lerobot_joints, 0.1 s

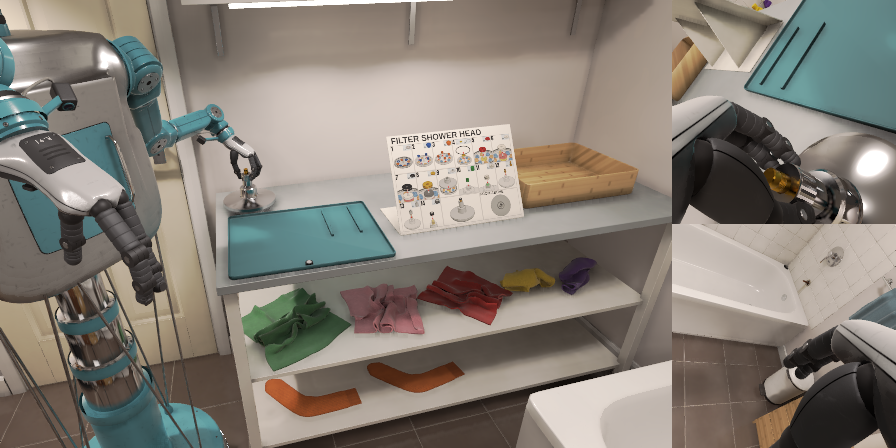R joints 66 32 -34 107 43 -109 39, 524 -216 1229, 0 0 -100, 100 0 0, 96, tips 15 -12 123, 21 106 124, 4 106 125. L joints -37 20 92 68 75 -82 -78, -61 666 907, 1 0 -100, -96 -28 -1, 30, tips 14 -25 125, 24 -69 125, 6 -70 125. Torso joints 430. Base. Camera 898 -427 1465, -43 77 -47, 88 48 -3
{"right_j1.pos": 66.5, "right_j2.pos": 32.2, "right_j3.pos": -33.6, "right_j4.pos": 106.5, "right_j5.pos": 43.0, "right_j6.pos": -108.8, "right_j7.pos": 39.4, "right_grip.pos": 100, "right_thumb_x.pos": 15.0, "right_thumb_y.pos": -12.0, "right_thumb_z.pos": 123.1, "right_index_x.pos": 21.2, "right_index_y.pos": 105.6, "right_index_z.pos": 124.3, "right_middle_x.pos": 4.0, "right_middle_y.pos": 106.3, "right_middle_z.pos": 125.3, "left_j1.pos": -37.0, "left_j2.pos": 20.5, "left_j3.pos": 92.1, "left_j4.pos": 68.4, "left_j5.pos": 75.5, "left_j6.pos": -81.8, "left_j7.pos": -78.4, "left_grip.pos": 31, "left_thumb_x.pos": 14.0, "left_thumb_y.pos": -25.1, "left_thumb_z.pos": 124.5, "left_index_x.pos": 24.5, "left_index_y.pos": -69.4, "left_index_z.pos": 124.9, "left_middle_x.pos": 5.7, "left_middle_y.pos": -70.1, "left_middle_z.pos": 124.6, "t1.pos": 430.4, "forward.pos": 0.0, "left.pos": 0.0, "turn_left.pos": 0.0}

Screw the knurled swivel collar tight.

{"right_j1.pos": 66.5, "right_j2.pos": 32.1, "right_j3.pos": -33.6, "right_j4.pos": 106.5, "right_j5.pos": 43.0, "right_j6.pos": -108.7, "right_j7.pos": 39.4, "right_grip.pos": 100, "right_thumb_x.pos": 15.0, "right_thumb_y.pos": -12.0, "right_thumb_z.pos": 123.1, "right_index_x.pos": 21.2, "right_index_y.pos": 105.6, "right_index_z.pos": 124.3, "right_middle_x.pos": 4.0, "right_middle_y.pos": 106.3, "right_middle_z.pos": 125.3, "left_j1.pos": -36.8, "left_j2.pos": 20.6, "left_j3.pos": 92.0, "left_j4.pos": 68.2, "left_j5.pos": 75.5, "left_j6.pos": -81.8, "left_j7.pos": -78.4, "left_grip.pos": 34, "left_thumb_x.pos": 14.0, "left_thumb_y.pos": -24.1, "left_thumb_z.pos": 124.0, "left_index_x.pos": 24.5, "left_index_y.pos": -71.6, "left_index_z.pos": 124.5, "left_middle_x.pos": 5.7, "left_middle_y.pos": -73.1, "left_middle_z.pos": 124.6, "t1.pos": 430.4, "forward.pos": 0.0, "left.pos": 0.0, "turn_left.pos": 0.0}
